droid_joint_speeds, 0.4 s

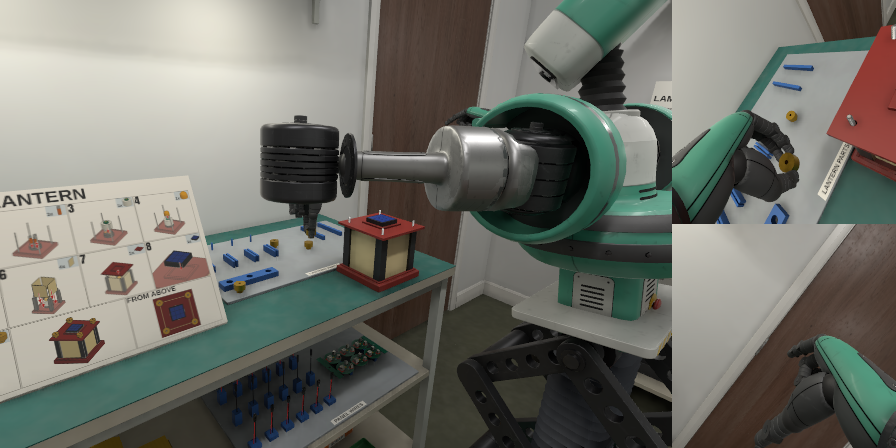R joints 68 96 -48 121 -134 34 -126, 564 -382 329, 65 0 -76, 76 -1 65, 72, tips 16 -12 123, 15 106 123, 6 44 74, -10 40 66, -21 39 59. L joints 102 63 -99 106 80 -47 17, 555 204 113, 1 0 -100, -87 50 -1, 17, tips 15 -29 124, 23 -62 125, 6 -61 126, -10 -43 56, -22 -42 51. Torso joints 223. Base. Camera -177 728 416, 74 -61 -30, -63 -78 4

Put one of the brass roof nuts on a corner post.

[0.00, 0.00, 0.00, 0.00, 0.00, 0.00, 0.00, 0.25, 0.000, 0.000, 0.000, 0.000, 0.000, 0.000, 0.000, 0.000, 0.000, 0.000, 0.000, 0.000, 0.000, 0.000, 0.000, 0.24, -0.25, 0.07, 0.31, -0.47, -0.61, 1.34, 0.97, 0.000, 0.000, 0.000, 0.000, 0.000, 0.000, 0.000, 0.000, 0.000, 0.000, 0.000, 0.000, 0.000, 0.000, 0.000, 0.000, 0.000, 0.000, 0.000]
